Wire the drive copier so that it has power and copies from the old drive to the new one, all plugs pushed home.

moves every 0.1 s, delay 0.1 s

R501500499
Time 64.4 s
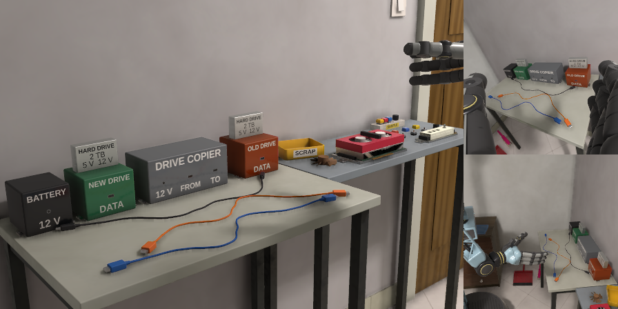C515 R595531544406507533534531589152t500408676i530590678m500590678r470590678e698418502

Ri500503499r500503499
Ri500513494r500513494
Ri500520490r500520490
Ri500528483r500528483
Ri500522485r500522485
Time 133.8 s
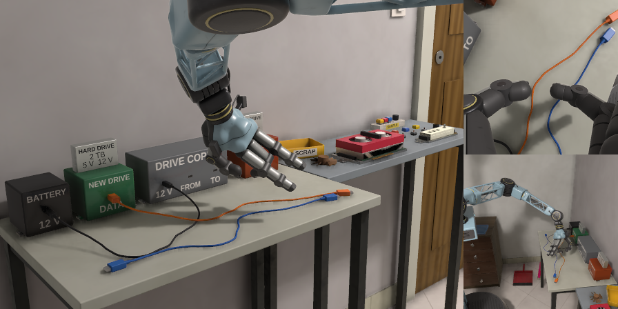C515 R508594553532586540584494446025t500475658i530623659m500523660r470621660e503491417

R546501512499520499500e501516529
R546500513499519499500r500503497
R546500513499519499500
R546501513499520499500
R546501513499520499500r500503497
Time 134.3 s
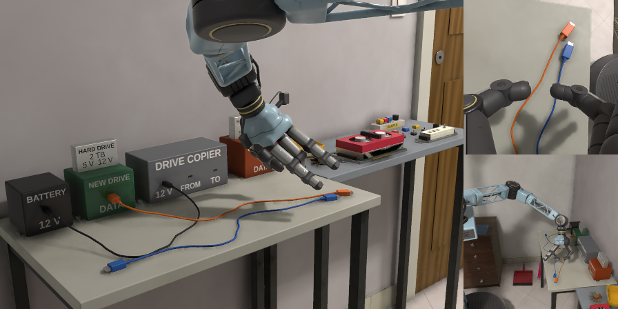C515 R532594560545586525560491420025t500475658i530623659m500523660r470619662e504495431

R546503512499520499500e506513541
R544506512499519499500r500503497e508516543
R537515511498519499500r500507494e510519543
R528521509499519500500
R519522505499516500500r500508493
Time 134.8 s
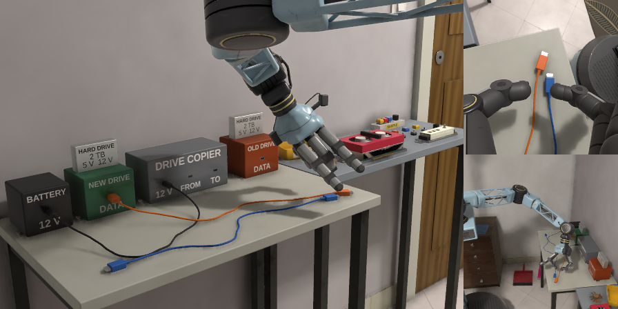C515 R552598565552585506529489405025t500475658i530623659m500523660r470620661e507499449

R510516502499511500500r500503497
R504509500
hold
hold
hold
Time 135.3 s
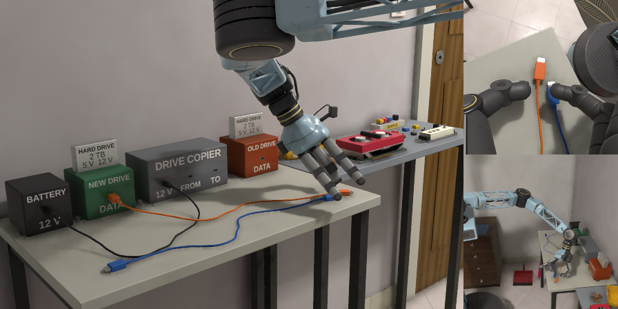C515 R556603566553585498516487402025t500475658i530623659m500523660r470624657e510504459

hold
hold
hold
R500500500
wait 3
R505503499500496500500
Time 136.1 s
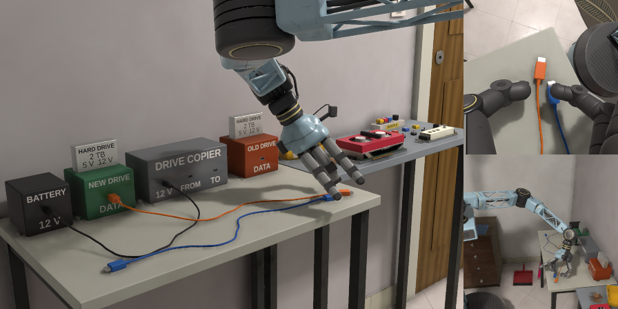C515 R556603566552585498516487402025t500475658i530623659m500523660r470625657e510504459

R508506499500491500500
R509509498500489500500
R508512498500491500500
R506513499500494500500e501512497
R503512500e502512500
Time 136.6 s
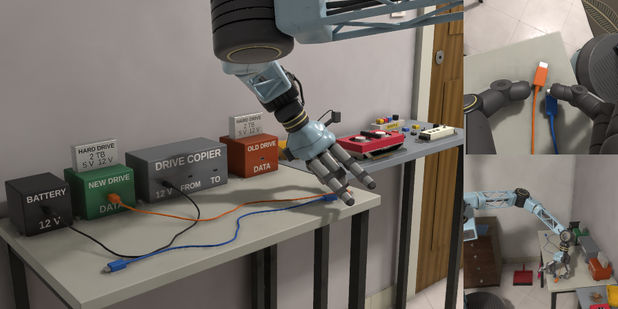C515 R559607566552585505529487405025t500475658i530623659m500523660r470625657e509505456

R501509500e503512503
R501506499e502508502
R501504499
hold
hold
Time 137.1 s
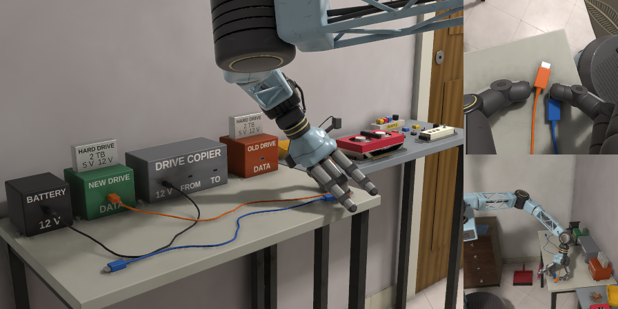C515 R559610566552585506531487406024t500475658i530623659m500523660r470625657e509508455

R501501499t500501500i500502498m500498500
Rt500505500m500495500
Rm500495500
Rm500495500
Rt500503500m500495500
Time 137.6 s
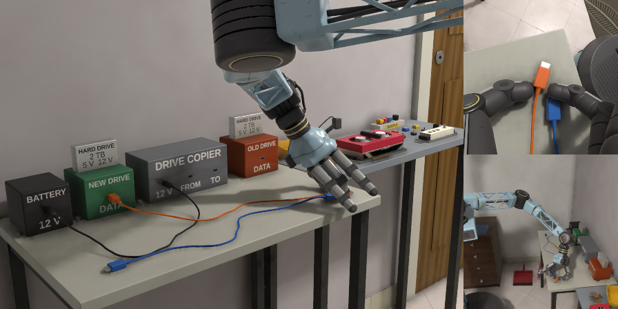C515 R559610566552585506531487406016t500479658i530622659m500519660r470625657e509508455

Rt500503500m500495500
Rt500503500m500495500
R501501500499500500500t500502498i500502498m500494497r500499501
Rt500509495i500499501m500484490r500494505
R501501500t500515490i500495504m500474482r500493506
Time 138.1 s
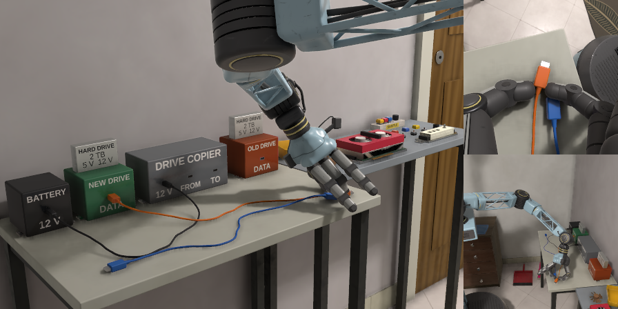C515 R559610566552585505531486406012t500480658i530622660m500516661r470624657e509508455

Rt500517489i500492506m500472480r500492506
R501501499499500499500t500519489i500491507m500471481r500492506
Rt500517490i500492506m500474484r500492506
R501501500t500519488i500492505m500472481r500492505
Ri500495503r500492505
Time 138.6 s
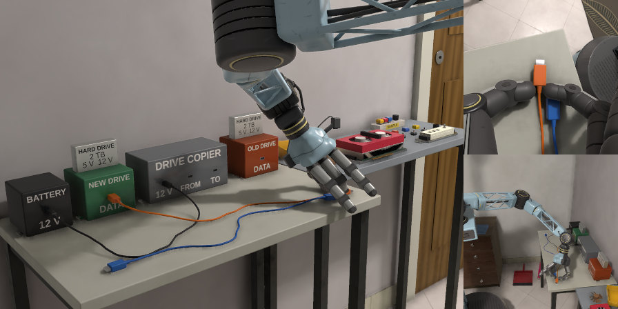C515 R559610566553585504531485406010t500481658i530611668m500514660r470612667e509508456

Ri500496502r500492505
Ri500494503r500492505
Rr500492505
R501500499i500494503r500493504
R501497499500499500500i500494503
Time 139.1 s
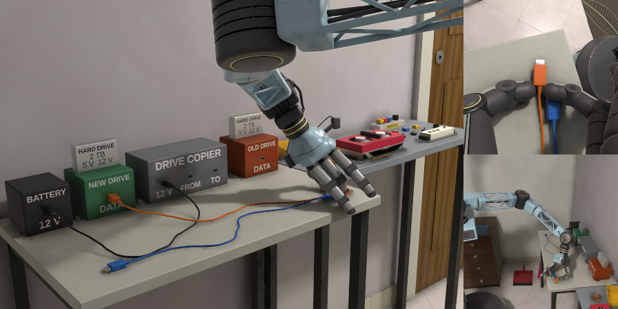C515 R559610566553585504531485406010t500481658i530602673m500514660r470600674e509508456

R501490499500495500500i500494503
R501481499501489501500t500515490i500494503m500477485r500497501
R501471498502484501500t500512492i500493503m500482489r500496502
R501464498502481501500t500510494i500496502m500484491e492477476
R501462498501480500500t500512492i500498500m500481489
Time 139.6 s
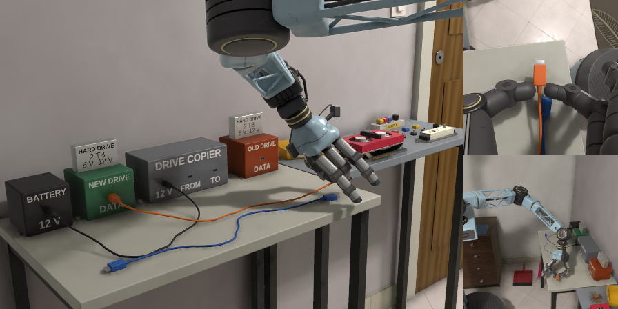C515 R559601566551585514546487412010t500481658i530593677m500514660r470595677e507501451

R501463498501480500500t500514491i500501499m500479487r500500499
R501466498501480500500t500516490m500476485r500501499
R502470498502480501500t500518488i500502499m500473482r500501499
R502477499502480501500t500519487m500472480e499468488
R501482499501480501500
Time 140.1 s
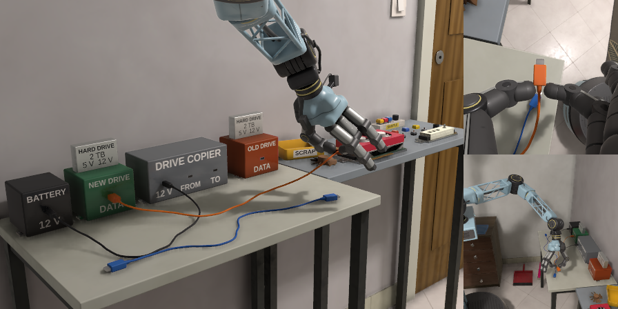C515 R559584566541585532574489434010t500481658i530593677m500514660r470594677e504482440

R497488499501480500500i500501500
R491493500501480501500
R480497501501480501500e505473502
R470498504500480501500e505478503
R461500505500480501500e504485502
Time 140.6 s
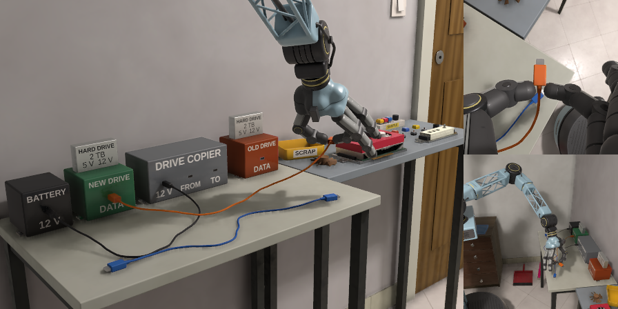C515 R553579567526585546593491464010t500481658i530594676m500514660r470594676e506463439

R457500506500480502500e503487503
R456501506501480502500e502492503
R456502506500479502500e501497504
R456505506500479502500e499506504
R456509506500480502500e497515504
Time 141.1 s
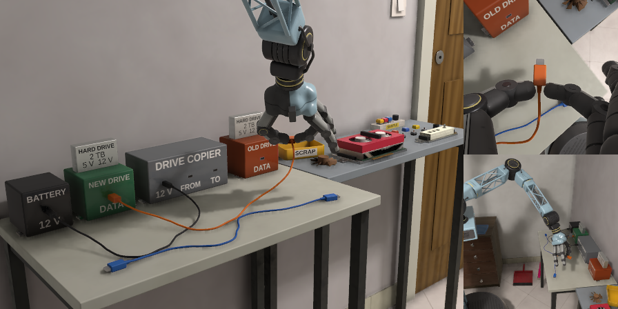C515 R531579570506586551600493499010t500481658i530594677m500514660r470594676e508455439

R456516506500480502500e496522507
R456521506500479503500e495530508
R457527507499479503500e495536512
R458531507499480502500e495542512
R463533506499480502500e497541515
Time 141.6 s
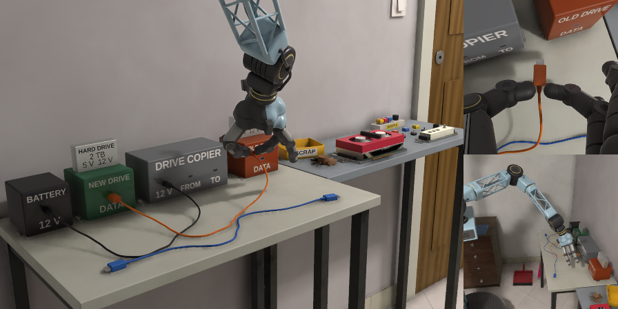C515 R507589574486586549594496534010t500481658i530594677m500514660r470594676e506465441

R471532504500479502500e499540517
R481524503500482502500e500533514
R491515502500487502500
R497507500499492502500
hold
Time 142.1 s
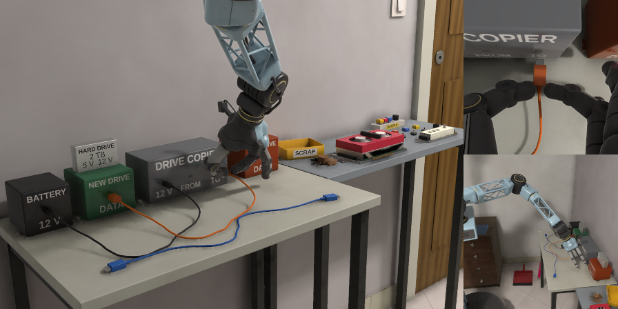C515 R495600576471586543580497559010t500481658i530594677m500514660r470594676e505481446

Rt500517489i500499500m500475484r500499500
Rt500514491i500496501m500480488r500496502
Rt500511493i500495502m500485492r500495502
Rt500509494i500498501m500487493r500498501
Ri500501500r500501499
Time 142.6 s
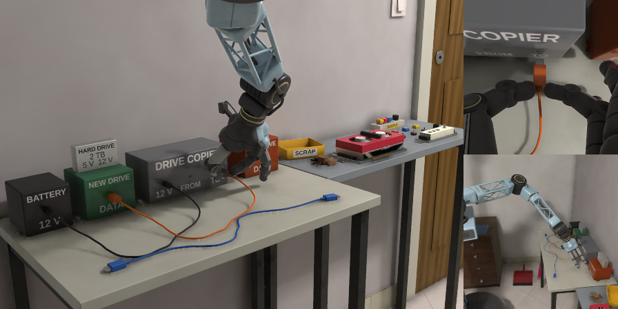C515 R495601576470586542579499561010t500481658i530590678m500514661r470591678e505482447

Ri500503499r500503499
hold
hold
R500500501500502500500
R498500502501503499500
R497500503
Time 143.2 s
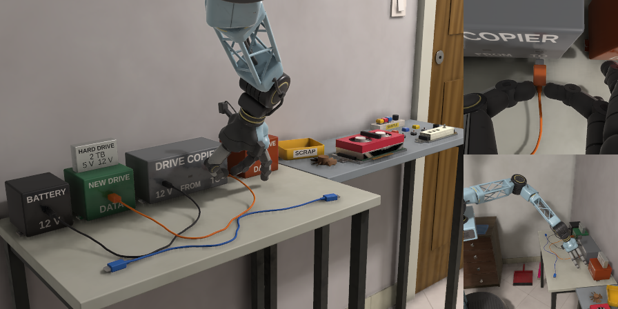C515 R495601576470586542580499560010t500481658i530593677m500514661r470594677e505482447

R497500503
R499500503i500502499r500501499
R499500502
R499500501
R499500501
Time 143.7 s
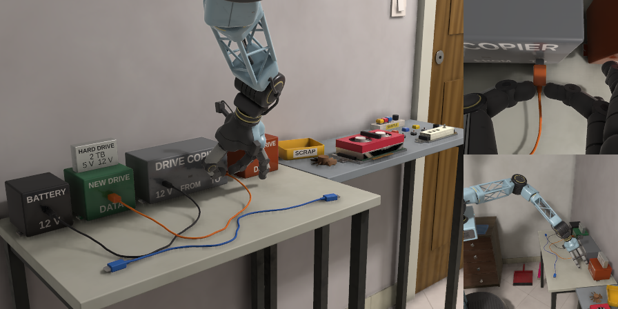C515 R493600578472586543581497559010t500481658i530594676m500514661r470594676e506481448

R500500502
R500500502
hold
Rt500510494m500485492
Rt500512493m500482490
Rt500514491m500479487
Rt500516489m500476484
R500500501500501500500t500518488m500473482
R499500502500503500500t500519487m500472480
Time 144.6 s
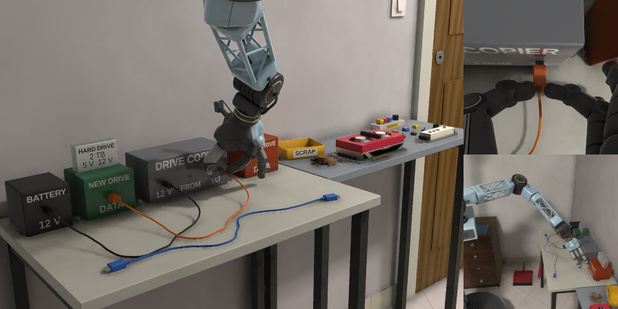C515 R493600578471586543581497559010t500481658i530595676m500514661r470594676e506481449

R499500503500503500500
R499500503500503500500
R498500504500503501500
R498500505500503501500
R498500506
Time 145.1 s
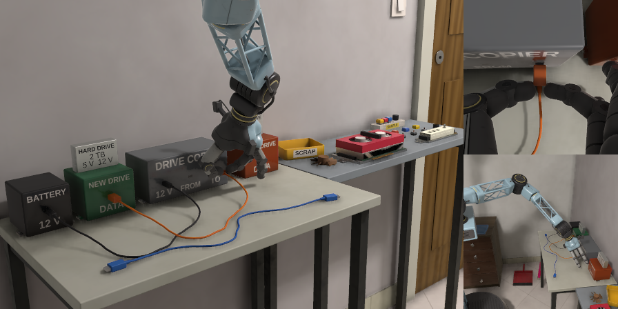C515 R492600579473586544583498555010t500481658i530595676m500514661r470594676e506480449

R498500506
R498500506e501508506
Rt500518488m500471479e501508506
R498500506
hold
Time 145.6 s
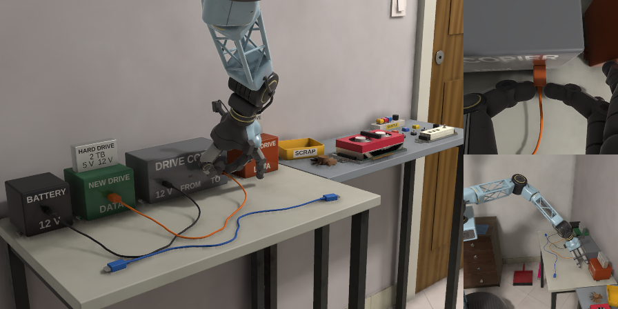C515 R492600580473586544584498555010t500481658i530595676m500515661r470594676e506481449

hold
R499500503
R501500500
R502501499500500500500
R502501499
R503501499
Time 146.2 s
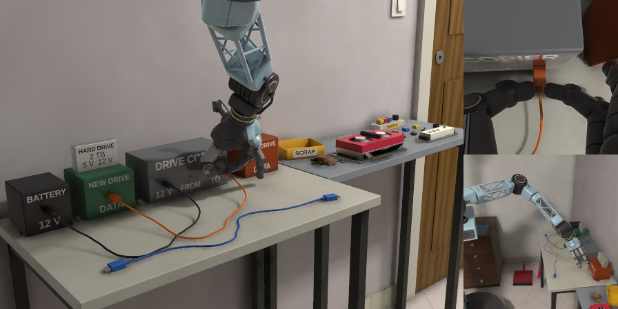C515 R492600580473585544584498555010t500481658i530595676m500514661r470594676e506481449

hold
hold
R502500499t500510495m500484491
Rt500500499m500499500
Rt500499500m500501500
R501499499t500499500
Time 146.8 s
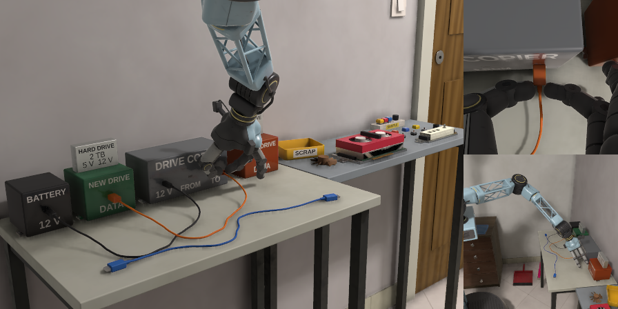C515 R492600579473586544584498555010t500481658i530595676m500514661r470594676e506481449

R501495499500501500500t500498500m500502500
R502491499500502500500i500504498m500503500r500504498
R504486498500507500500t500495500i500516492m500506500r500515492
R508485496500513500500t500496500i500517491m500506499r500517491
R514488492501517499500t500498500i500516490r500521487e499487489
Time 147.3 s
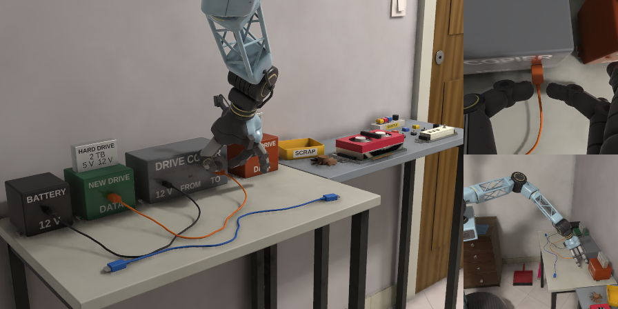C515 R493596579476586546587498549018t500477658i530604672m500519661r470603672e506478448

R520492490501519499500i500513490r500516488e499490489
R523497489501520498500i500513490r500512491e499493491
R525499489500520498500e500493494
R525500489500520498500i500505496r500503497e499499492
R525501488500520499500r500501499e498507490
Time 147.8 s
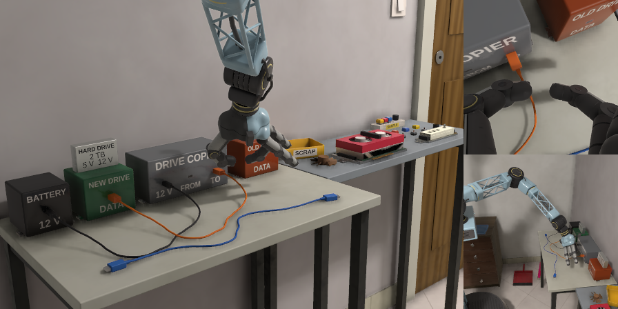C515 R503593574494586551598496518022t500476658i530624658m500522660r470624658e506470442

R525500489500520499500e496518484
R526501489500520498500i500500499e495528481
R526501489500520498500e495533480
R526501489500520498500i500502498
R527501489500520498500i500503497
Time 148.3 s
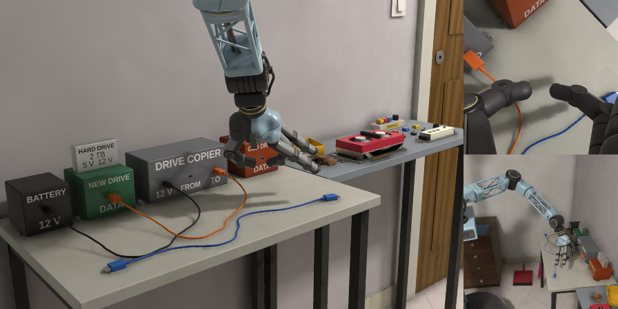C515 R516593569514585550598494482022t500476658i530621661m500522660r470625657e504475434

R526501490500520499500i500503497
R525501490499520499500i500505496
R526501490499520499500i500503497
R526501490499520498500e500528500
R526500490499520499500i500504496e501526503
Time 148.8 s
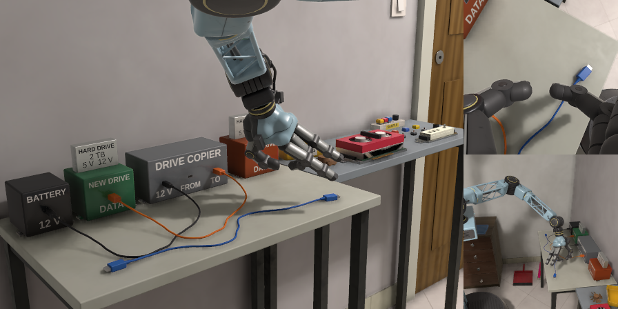C515 R529594563532585541586492450022t500476658i530621660m500522660r470625657e503486428

R526500489499520499500e501521506
R525500490499520499500i500505496
R526506490499520499500i500505496
R524507492499520499500
R521514493499520499500i500501499
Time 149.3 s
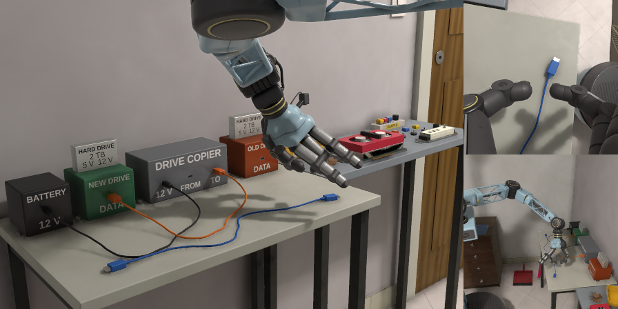C515 R542594558545585526563490423022t500476658i530624658m500522660r470625657e504494430

R516520495498519499500i500501499
R511522496498516499500e505524523
R506517498499511500500
R503510499500506500500
R501504499
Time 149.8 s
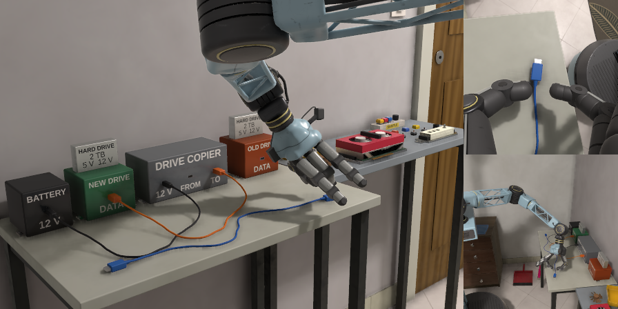C515 R548603556552585511540488409022t500476658i530623658m500522660r470625657e505503438

hold
hold
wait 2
R500500500
hold
R500500500
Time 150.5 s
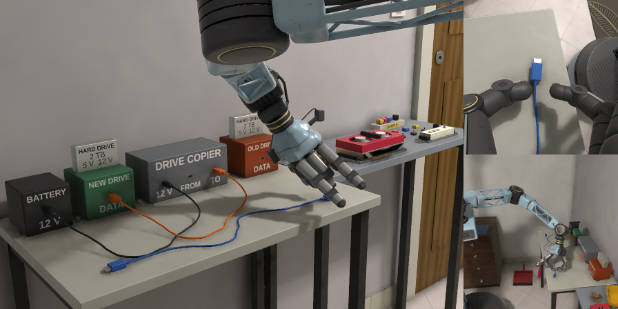C515 R548603556552585511539488409022t500476658i530623658m500522660r470625657e505503439

hold
hold
R502503501500502501500
R504505503500504501500
R506509504500505500500
R505512504500505500500
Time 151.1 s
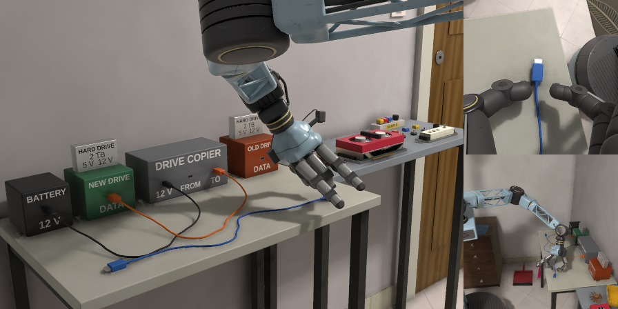C515 R549604556552585509536488407022t500476658i530623658m500522660r470625657e506503441

R504513502
R502511500
R501509499
R500507499
R501505500
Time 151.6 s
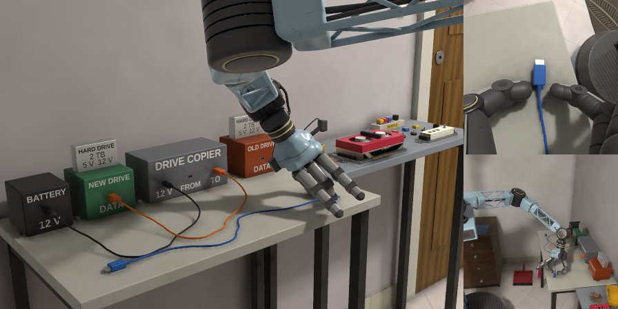C515 R550610557552585507533488406022t500476658i530623658m500522660r470625657e507507444

hold
hold
Rt500501500m500498500
R502502499t500504500m500495500
hold
Rt500504500m500495500
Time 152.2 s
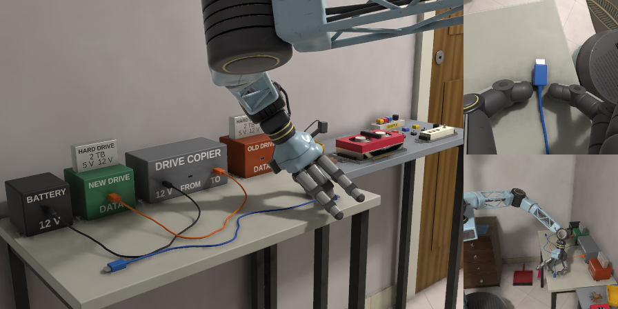C515 R550610557552585508533488406018t500478657i530623658m500519660r470625657e507507445

Rm500495500
R501501500499500500500t500503501m500495500
Rt500500501m500495500
R501501500499500499500t500504497i500499500m500490494r500497503
R501501499499500499500t500511493i500496503m500480486r500493506
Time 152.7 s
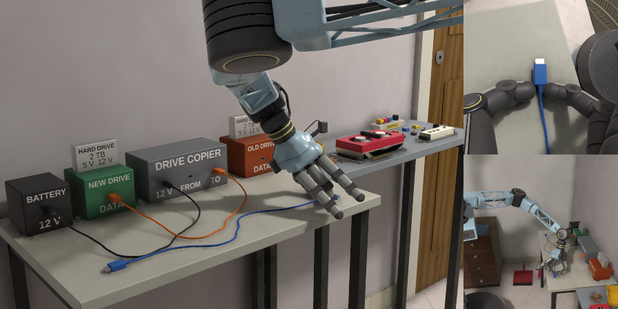C515 R550610557552585507533488406011t500481658i530623658m500515661r470625657e507507445

Rt500517489i500493506m500472479r500493506
R501501500499500500500i500494505m500473480r500492506
Rt500519489i500495504m500471480r500492506
Ri500495503r500492506
Ri500495503r500492505
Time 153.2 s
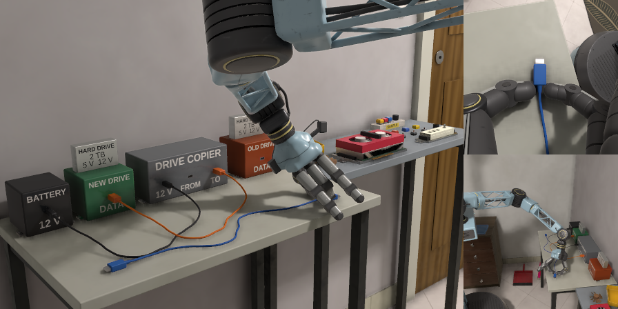C515 R550610557553585506533486406010t500481658i530612667m500515660r470614666e507507446

R501500499i500497502r500492505
R501491499i500494504r500492505e500501500
R500480499500498500500t500517489i500493504m500472481r500492505e498493498
R499468502500493500500t500514491i500495503m500478486r500492505e496484491
R497462505501488500500t500511493i500495503m500483490r500493504e496480489
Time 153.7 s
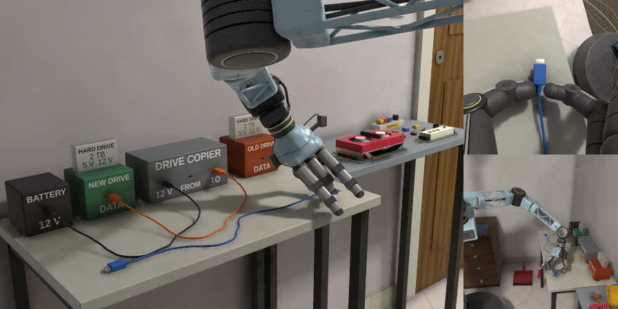C515 R550605557552585507535486407010t500481659i530603673m500514660r470602673e506505445

R495469508501484500500t500509494i500496502m500486492r500497501e497485488
R492481512501481501500t500511493i500498501m500483490r500500499e498490491
R493493515501480501500t500513492i500500499m500480488r500501499e499496495
R491497516502480501500t500515491i500500499m500478486r500498500e499495498
R491499515502480501500t500517489i500499500m500475483r500497501
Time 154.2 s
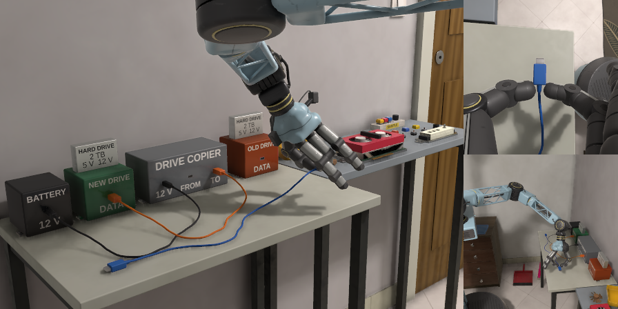C515 R546594564547585523561488422010t500481659i530600674m500514661r470598675e504496439

R490501515502480501500t500518488i500496502m500473481r500497501
R491500516501481501500t500519487i500495502m500471480
R492500516501481501500
R491500516501480501500e500486511
R491500516501480502500e502482514
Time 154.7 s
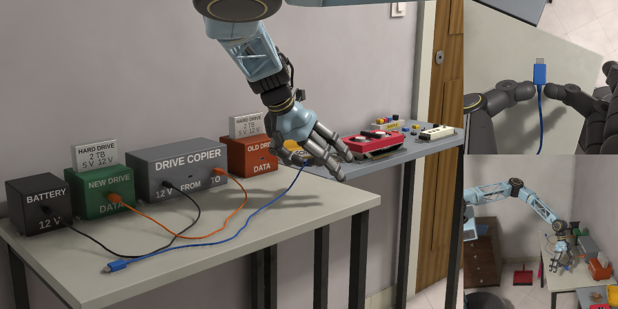C515 R541594572535585539584490447010t500481659i530594676m500514661r470595676e504489439

R492501516501480502500
R492500516501481502500
R492499516501481502500
R492500515501481502500e508477529
R494500516500481501500e506489523
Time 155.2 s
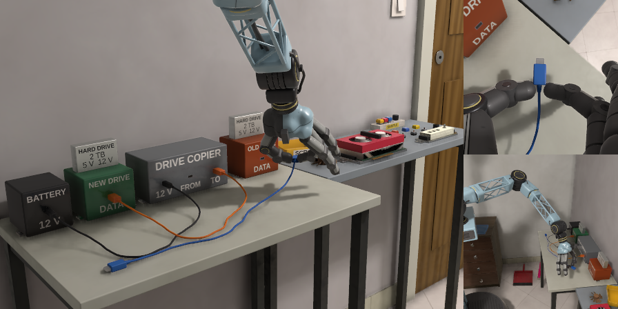C515 R536594581517586549597493478010t500481659i530594676m500514661r470595676e506474449

R493501515500482501500e503505516
R492501515500481501500e501515511
R493500516500481502500e503512516
R493499517500480502500e505509521
R493500517500480502500
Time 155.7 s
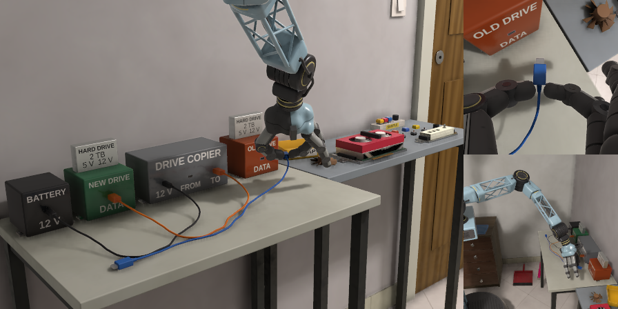C515 R531594590499586551599494511010t500481659i530594676m500514661r470595676e508473457

R492502517500480502500
R492504516500480502500
R494509515500480502500
R495515512499480502500
R497517507499483501500e507526521
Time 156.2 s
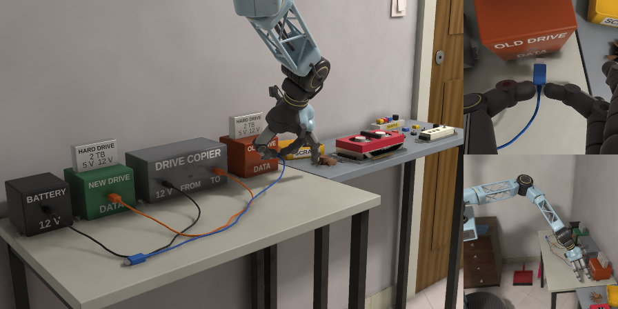C515 R526596598480586548590496544010t500481659i530594676m500514661r470595676e511479467

R499514504500487501500
R501509500500492501500
hold
Rt500518488i500499500m500475484r500499501
Rt500515490i500496502m500480488r500496502
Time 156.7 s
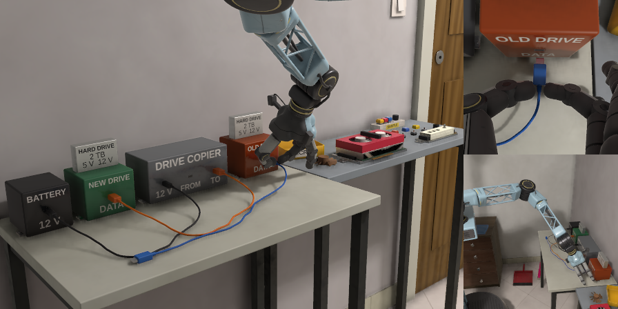C515 R526601600472586543581498558010t500481659i530594676m500514661r470595676e513486473

Rt500511493i500495502m500485492r500494502
Rt500510494i500498501m500486493r500497501
R500500500500499500500t500510493i500501500r500501499
R499499502500498501500i500503499r500504499
R499498504499497501500
